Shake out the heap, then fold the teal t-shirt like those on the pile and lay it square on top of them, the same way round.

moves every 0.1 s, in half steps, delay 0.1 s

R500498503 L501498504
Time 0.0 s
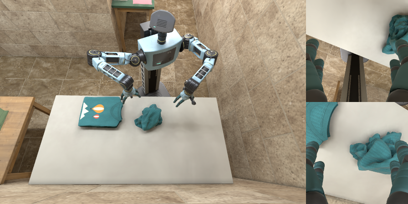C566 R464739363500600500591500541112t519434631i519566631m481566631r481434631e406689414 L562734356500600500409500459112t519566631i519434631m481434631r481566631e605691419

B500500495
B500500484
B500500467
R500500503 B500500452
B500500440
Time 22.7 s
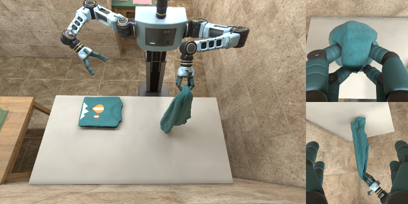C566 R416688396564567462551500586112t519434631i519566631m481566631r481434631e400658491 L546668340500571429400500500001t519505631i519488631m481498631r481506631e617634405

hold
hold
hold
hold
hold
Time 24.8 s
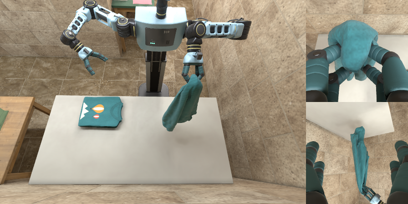C566 R416688396564567462551500586112t519434631i519566631m481566631r481434631e400658491 L548635336500559419400500500001t518505631i519488631m481498631r481506631e616625410

L513376491479500500500
L513374491479500500500
L513374491480500501500
L512374492480500501500
L513376491479500500500
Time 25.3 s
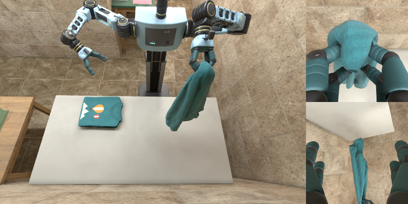C566 R416688396564567462551500586112t519434631i519566631m481566631r481434631e400658491 L550610334499547412400500501001t518505631i519488631m481498631r481506631e611619412

L513376491479500500500e468464512
L513376491479500500500
L513374491479500500500
L512380492482500500500
L510414497486500499500
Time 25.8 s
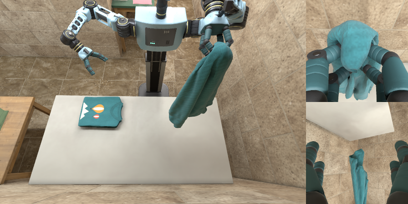C566 R416688396564567462551500586112t519434631i519566631m481566631r481434631e400658491 L552584331499536407400500501001t518505631i519488631m481498631r481506631e603611414

L507452499490500501500
hold
R504498502
L505500503
hold
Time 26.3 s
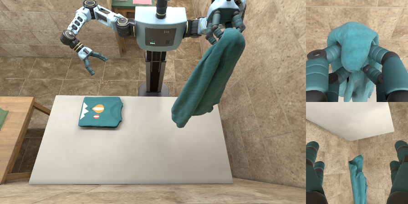C566 R416688396564567462551500586112t519434631i519566631m481566631r481434631e400658490 L553576330499531405400500501001t518505631i519488631m481498631r481506631e601610414

L502506506500500500500
L502576509516500500500
L503670513534500500500
L506758513554500501500e574568482
L509790513564500501500e567576477
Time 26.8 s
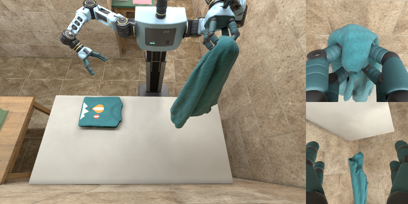C566 R416688396564567462551500586112t519434631i519566631m481566631r481434631e400658490 L553591331499540408400500501001t518505630i519488631m481498631r481506631e609616412

L508648512543500500500e524532488
L505446512507500499500e469472500
L499346514487500500500
L495382515489500499500
L498542510513500500500
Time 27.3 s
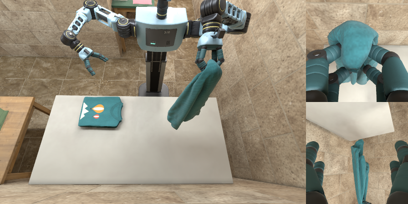C566 R416688395564567462551500586112t519434631i519566631m481566631r481434631e400658491 L554603332499555416400500501001t518505630i519488631m481498631r481506631e607615412

L504694499540500500500
L510722494543500500500
L510646497530500501500
L506464500497500500500e485482505
L498300510469500500500e447432522
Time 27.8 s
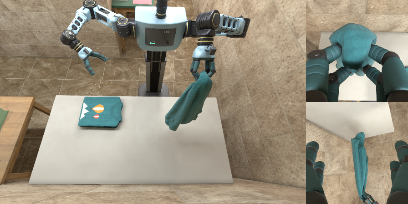C566 R417688395564567462551500586112t519434631i519566631m481566631r481434631e400658490 L554630332500569428400500500001t518505631i519488631m481498631r481506631e612623408

L494272518463500500500
L494352518
L501532507503500500500
L508694491530500501500
L512722490537500500500
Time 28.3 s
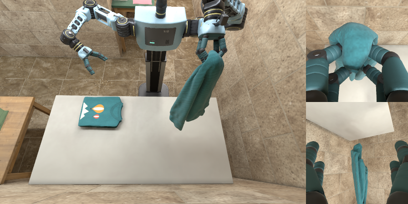C566 R415688397564566462551500586112t519434631i519566631m481566631r481434631e400658490 L552606334500559420400500501001t518505630i519488631m481498631r481506631e609618410

hold
L502484506501500502500e493488504
L496354514482500500500e459446517
L495386515487500500500
L496512511506500500500
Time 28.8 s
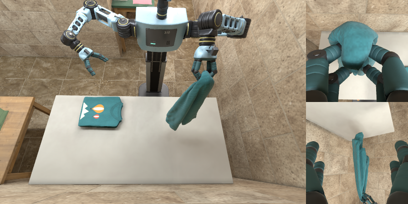C566 R417688395564567462551500586112t519434631i519566631m481566631r481434631e401658491 L554617332500566425400500501001t518505630i519488631m481498631r481506631e609618410

L503588500516500500500
L509582492514500501500
hold
hold
hold
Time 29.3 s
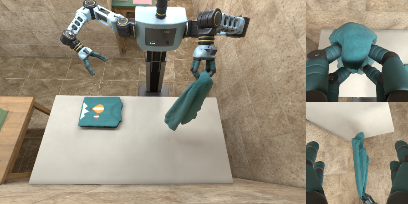C566 R417688395564567462551500586112t519434631i519566631m481566631r481434631e400658490 L554626332499571429400500500001t518505631i519488631m481498631r481506631e611622408

hold
hold
hold
hold
hold
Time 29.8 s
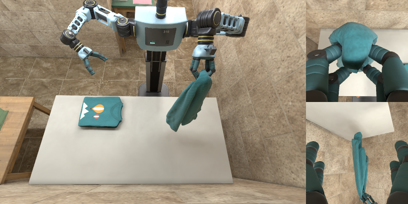C566 R416688396564567462551500586112t519434631i519566631m481566631r481434631e400658490 L553626333500571429400500501001t518505631i519488631m481498631r481506631e611622408

L507498502
L505498503
hold
hold
hold
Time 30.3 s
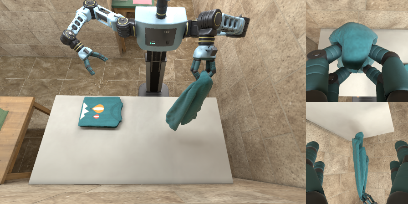C566 R416688396564567462551500586112t519434631i519566631m481566631r481434631e400658491 L554626332499571429400500501001t518505631i519488631m481498631r481506631e611622408

hold
hold
hold
hold
hold
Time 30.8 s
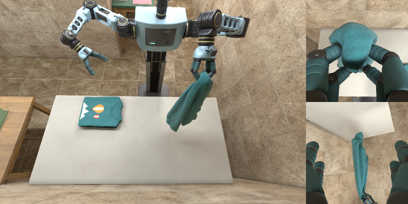C566 R416688396564567462551500586112t519434631i519566631m481566631r481434631e400658491 L554626332500571429400500501001t518505631i519488631m481498631r481506631e611622408

hold
hold
hold
hold
hold
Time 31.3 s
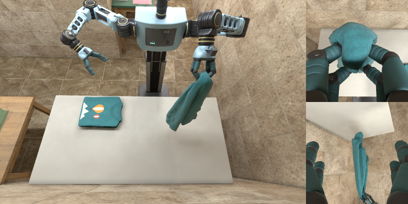C566 R416688396564567462551500586112t519434631i519566631m481566631r481434631e400658491 L554626332500571429400500501001t518505631i519488631m481498631r481506631e611622408

hold
hold
hold
hold
hold
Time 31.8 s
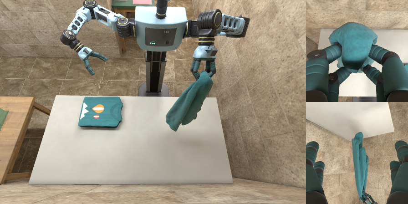C566 R416688396564567462551500586112t519434631i519566631m481566631r481434631e400658491 L554626332500571429400500501001t518505631i519488631m481498631r481506631e611622408

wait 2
R507504502503500503500t500508500i500492500m500492500r500508500 L486516512502500499500
R513508500502500506500t500512500i500488500m500488500r500512500 L467534520503500500500
R516512497505500509500t500511500i500489500m500489500r500511500 L451548526504500499500
R517512496505502509500t500511499i500490499m500490499r500510499 L445552528506500500500
R517514496505502509500t500511500i500489500m500489500r500511500 L445552528
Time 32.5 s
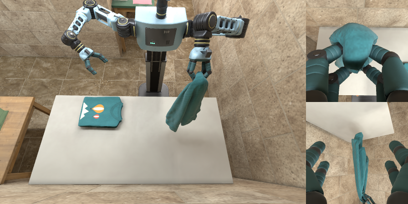C566 R418690395562569464551500586092t519447631i519554632m481554632r481446632e400657490 L548632335500572430400500500001t518505630i519488631m481498631r481506631e609623406

R517514496505502509500t500503500i500498500m500498500r500502500 L447552530506500500500
R519514497505502509500t500513500i500480500m500480500r500520500 L448552529506500500500
R519512497505502509500t500503500i500496500m500496500r500504500 L447554530506500500500
R519512497505502509500i500498499m500498499r500502499 L448554529506500500500
R516512497505502509500 L445554528
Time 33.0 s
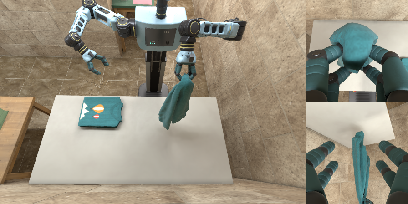C566 R421693394557575466552500585065t519459631i519540632m481540632r481460632e399655489 L537643340500574433400500500001t518505630i519488631m481498631r481506631e605623403

R516514497505502509500 L445554528506500500500
R517516496505502509500 L451554526506500500500e470500484
R529522491508502512500e489496481 L479558515507500502500e491508489
R544530486509502513500 L511566504507500502500
R555538482509502516500 L537572494507500502500
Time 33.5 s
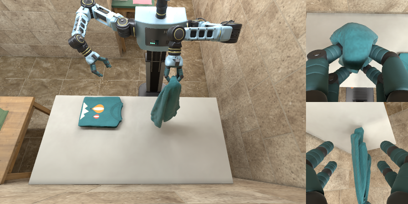C566 R424697392551580468553499585070t519457631i519543631m481543631r481457631e398653486 L527655344501577436400501500001t518505630i519488631m481498631r481506631e601625400

R558542479509504516500 L549574490508502501500
R558542479510504518500 L552574487
R557542480510504518500 L548572488507500499500
R557542480510502518500 L546572487507500499500
R556542479510502515500 L546572489508500501500
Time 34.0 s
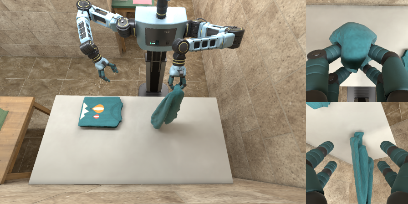C566 R435706387540588474555500583070t519457631i519543631m481543631r481457631e393651475 L536670341500580440400500500001t518505630i519488631m481498631r481506631e609632400

R559544476509502513500 L555564487
R560544475508502512500 L561556488506500500500
R564544474508502512500 L569548485
R564544474508502512500 L570546487503500500500
R564544474508500512500 L570546487503500500500
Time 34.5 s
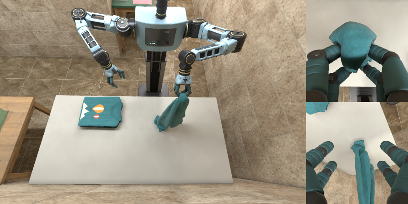C566 R447715382532593480556499583070t519457631i519543631m481543631r481457631e389656456 L547683338500583444400500500001t519505630i519488631m481498631r481506631e618640403

R563544472505500512500 L570546487e539524527
R563544472505500512500 L569544485503500500500
R563544472506502510500 L568544487503500500500
R563546472508502512500 L568546487504500499500
R563546472508502512500 L569546488
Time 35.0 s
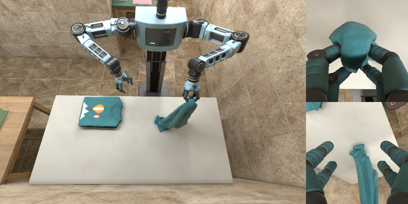C566 R459725376524596484557499582070t519457631i519543631m481543631r481457631e391667435 L561693335500584446400500501001t519505630i519488631m481498631r481506631e626645408

R563546472508500512500e541546404 L569546485
R563544472506500510500 L569546485503498500500
R563544472505500512500 L569544485
R563544472505500512500 L568544487503500500500
R562546473506500510500 L568544487503500500500
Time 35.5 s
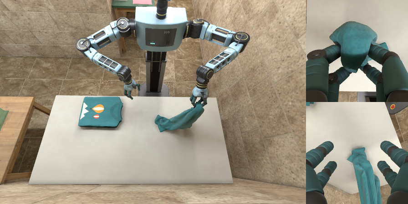C566 R472735369516598490557499582070t519457631i519543631m481543631r481457631e401676416 L576703331500585448400500500001t519505630i519488631m481498631r481506631e631651414

R560546472506500510500 L568546487
R560546472506502510500 L568544487503500500500
R559542473506502510500 L563542488
R543530482 L546528492502500499500e506504510
R522514492501500504500 L524516498
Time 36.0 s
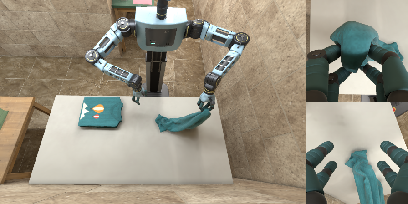C566 R485744363508600495558499582070t519457631i519543631m481543631r481457631e414683403 L589712328500586450400500500001t519505630i519488631m481498631r481506631e634655418

hold
hold
hold
hold
R500500503
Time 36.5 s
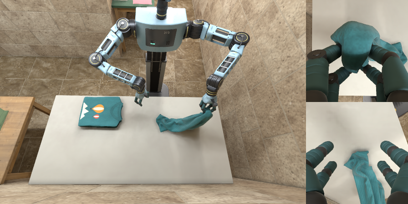C566 R486745363507600495557500582070t519457631i519543631m481543631r481457631e415683402 L591713327500587450400500500001t519505630i519488631m481498631r481506631e634654418

L500498503
R498502501 L495496504
L494496505
R496500501
L495496504
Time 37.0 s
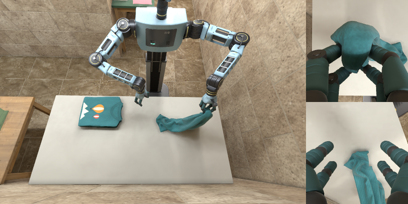C566 R486746362507600495557500582070t519457631i519543631m481543631r481457631e415684402 L591713327500587450400500500001t519505630i519488631m481498631r481506631e634654418

hold
hold
hold
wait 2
R519524494501498502500t500510500i500494500m500494500r500506500
R539548485e549516474
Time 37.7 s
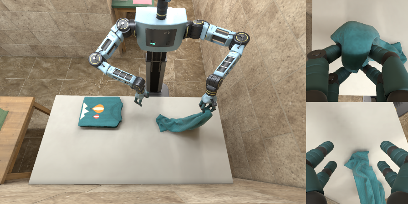C566 R486746362507600496557500582067t519459631i519542631m481542631r481458631e416684402 L591713328500587450400501500001t519505630i519488631m481498631r481506631e634654418

R556568476503496503500t500505499
R563572472501496504500t500503500i500495500m500495500r500505500
R563574472501494504500i500495500m500495500r500505500
R564574474501494504500t500509499i500487499m500487499r500513499
R562574473501494504500t500501500i500497500m500497500r500503500
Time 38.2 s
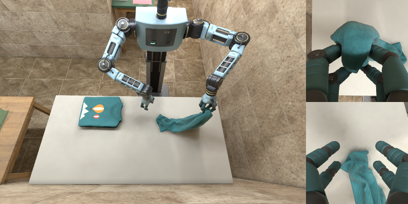C566 R499761356504600498555499584048t519469631i519533631m481533631r481467631e432690396 L591713327500587450400500500001t519505630i519488631m481498631r481506631e634653417

R562574473
R562574473500496503500
R563574472500496503500t500498500
R562574471500494506500
R560574472
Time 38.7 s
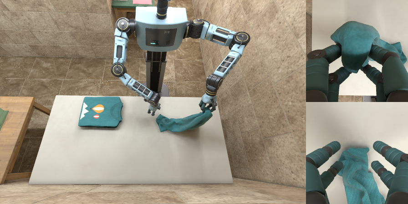C566 R512777350501600501552499586049t519467631i519532631m481532631r481468631e453696393 L591713327500587450400501500001t519505630i519488631m481498631r481506631e634653417

R550574478
R538574486498498501500
R525570492
R514550498
hold
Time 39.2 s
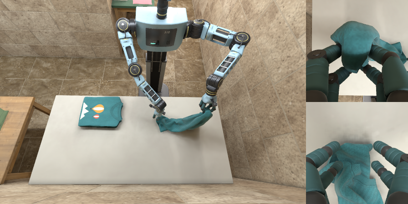C566 R520792346500600501550499586050t519467631i519532631m481532631r481468631e480698399 L591713327500587450400500500001t519505630i519488631m481498631r481506631e634653417

hold
hold
hold
R495498504
hold
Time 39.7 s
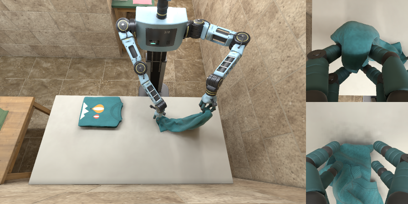C566 R520793346500600500550500586050t519467631i519532631m481532631r481468631e484698401 L591713327500587450400500500001t519505630i519488631m481498631r481506631e634653417

hold
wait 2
L497498503
R495498504
hold
R497498505
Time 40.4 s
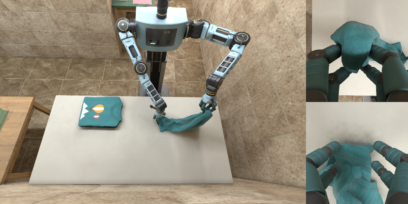C566 R520793346500600500550500586050t519467631i519532631m481532631r481468631e485698401 L591713327500587450400500500001t519505630i519488631m481498631r481506631e634653417

hold
hold
hold
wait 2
Rt500505500i500495500m500495500r500505500
hold
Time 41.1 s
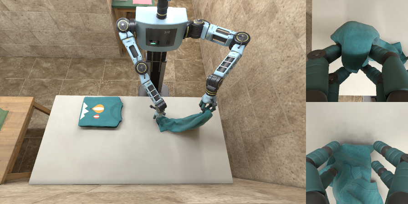C566 R520793346500600500550500586049t519467631i519532631m481532631r481468631e486698402 L591713327500587450400500500001t519505630i519488631m481498631r481506631e634653417

Rt500505500
Rt500505500i500495500m500495500r500505500
Rt500505500i500495500m500495500r500505500
Rt500505500i500495500m500495500r500505500
Rt500505500i500495500m500495500r500505500
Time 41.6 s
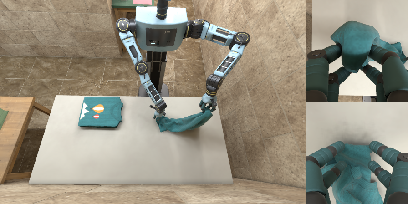C566 R520793346500600500550500586033t519475631i519525631m481525631r481475631e486698402 L591713327500587450400500500001t519505630i519488631m481498631r481506631e634653417

Rt500505500i500495500m500495500r500505500
Rt500505500i500496500m500496500r500504500
Rt500505500i500496500m500496500r500504500
Rt500505500i500496500m500496500r500504500
Rt500505500i500496500m500496500r500504500
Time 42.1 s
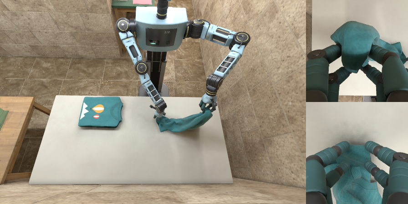C566 R520793346500600500550500586019t519483631i519519631m481519631r481481631e486698402 L591713327500587450400500500001t519505630i519488631m481498631r481506631e634653417

Rt500505500i500496500m500496500r500504500
Rt500505500i500496500m500496500r500504500
Rt500505500i500496500m500496500r500504500
Rt500505500i500496500m500496500r500504500
Rt500505500i500496500m500496500r500504500
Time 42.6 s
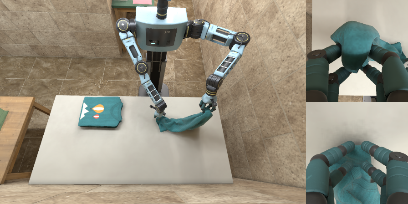C566 R520793346500600500550500586006t519491631i519513631m481513631r481487631e486698402 L591713327500587450400500500001t519505630i519488631m481498631r481506631e634653417

Rt500504500i500496500m500496500r500504500
R497498505i500496500m500496500r500504500e508498503
Ri500496500m500496500r500504500
Ri500495500m500496500r500504500
Rt500505498i500493497m500494498r500506498
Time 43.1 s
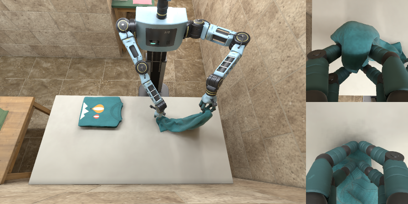C566 R520794346500600500550500586000t519495631i519509631m481507631r481493631e487697402 L591713327500587450400500500001t519505630i519488631m481498631r481506631e634654417

Rt500510495i500486493m500487493r500513493
Rt500504498i500495497m500496498r500504498
hold
Ri500496498
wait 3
Rt500502499
hold
Ri500496498m500497498r500503498
hold
hold
Rm500497499
Rt500501499i500498499m500499499r500501499
Rt500490501i500507500m500508501r500492501
Rt500477501i500520501m500521502r500479502
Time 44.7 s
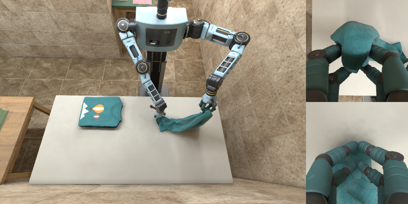C566 R520794346500600500550500586000t519493631i519509631m481508630r481492630e487697402 L591713327500587450400500500001t519505630i519488631m481498631r481506631e634654417

Rt500473500i500525500m500525501r500475501
Ri500519500
hold
hold
Ri500501500
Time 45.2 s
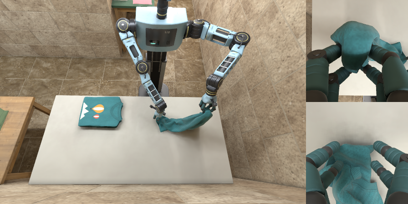C566 R520794346500600500550500586050t519467631i519533631m481533631r481467631e487697402 L591713327500587450400500500001t519505630i519488631m481498631r481506631e634654417

Rt500501500
Rt500501500
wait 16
R497496503499500498500
R497486503497500497500
R492472507496500495500e389510463 Le500504497
R489460512496500493500
R482452518495500491500
R481450521495500488500 L494496502500500500500
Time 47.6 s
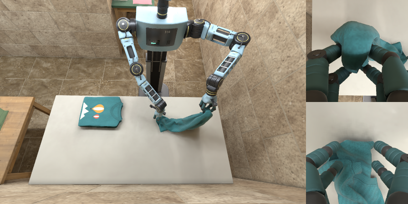C566 R520789346503600497550501586050t519467631i519533631m481533631r481467631e469699396 L591713327500587450400500500001t519505630i519488631m481498631r481506631e634654417

R489462515
hold
R500490506
hold
L498498501
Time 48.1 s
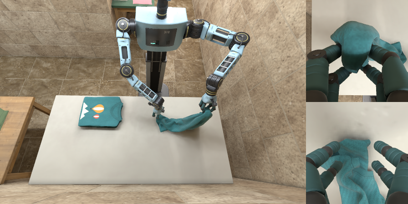C566 R519784348506600496550501586050t519467631i519533631m481533631r481467631e461698394 L591713328500587450400500500001t519505630i519488631m481498631r481506631e634654418

hold
hold
L497496503
Re499508498 Le499508498
Re493512495 Le499514498
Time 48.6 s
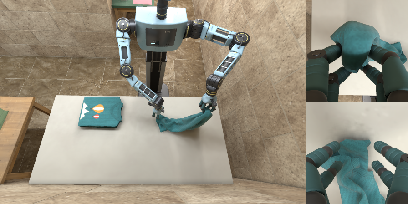C566 R519784348506600496550500586050t519467631i519533631m481533631r481467631e460698394 L591713327500587450400500500001t519505630i519488631m481498631r481506631e634654418

Re489518493 L497496503e499520498
R496496501e487520490 L497494503e499524498
Re484524490 Le498528501
Re484526490 Le497532500
Re484528490 Le497534500
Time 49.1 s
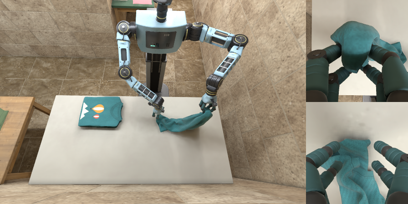C566 R518784348506600496550500586050t519467631i519533631m481533631r481467631e457702393 L591713327500587450400500500001t519505630i519488631m481498631r481506631e634659418

Re485530489 Le496536498
R500498503e485532489 Le496538498
Re485534489 Le496540498
Re487534490 Le495540497
Re487534490 Le495538497
